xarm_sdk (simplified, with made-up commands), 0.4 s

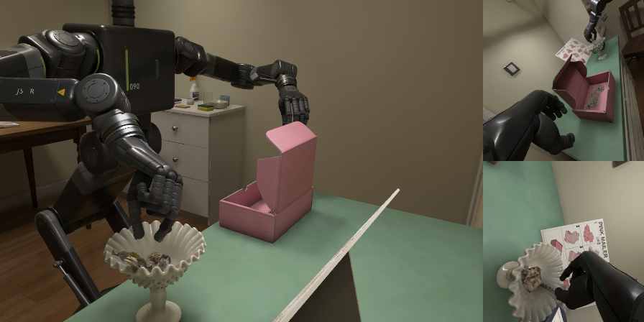R 518 -444 946, 20 -49 -85, 92 39 0, 6, tips 15 32 124, 15 62 126, 6 44 74, -10 40 66, -22 39 60. L 436 233 982, 19 -24 -95, -60 74 -31, 40, tips 15 -19 124, 21 -75 125, 4 -74 125, -12 -75 122, -28 -77 109. Base. Camera 883 -808 1209, -48 83 -29, 86 51 3
right.set_servo_cartesian([517.7, -444.1, 945.7, -179.9, 31.9, 112.8])
right.set_gripper_position(52)
right.move_thumb(15.0, 32.0, 124.1)
right.move_index(15.3, 62.1, 125.6)
right.move_middle(6.1, 43.6, 74.1)
right.move_ring(-9.8, 40.3, 66.0)
right.move_little(-21.5, 38.6, 59.6)
left.set_servo_cartesian([436.3, 233.1, 981.9, -162.2, 0.2, -141.1])
left.set_gripper_position(353)
left.move_thumb(14.7, -19.4, 124.1)
left.move_index(20.7, -74.6, 125.3)
left.move_middle(4.2, -73.9, 125.3)
left.move_ring(-12.0, -74.9, 121.7)
left.move_little(-27.9, -76.7, 109.4)
base.move(0.0, 0.0, 0.0)

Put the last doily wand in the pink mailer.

right.set_servo_cartesian([520.1, -447.6, 913.5, -179.9, 31.8, 110.7])
right.set_gripper_position(53)
right.move_thumb(15.2, 31.2, 125.0)
right.move_index(15.1, 61.3, 124.9)
right.move_middle(5.8, 42.8, 73.3)
right.move_ring(-9.7, 39.8, 65.8)
right.move_little(-21.2, 38.6, 59.3)
left.set_servo_cartesian([436.2, 233.0, 982.0, -162.2, 0.2, -141.1])
left.set_gripper_position(356)
left.move_thumb(14.4, -18.5, 124.2)
left.move_index(20.6, -73.9, 125.4)
left.move_middle(4.2, -74.1, 125.3)
left.move_ring(-12.0, -74.7, 121.6)
left.move_little(-27.9, -76.6, 109.4)
base.move(0.1, -0.1, 0.0)
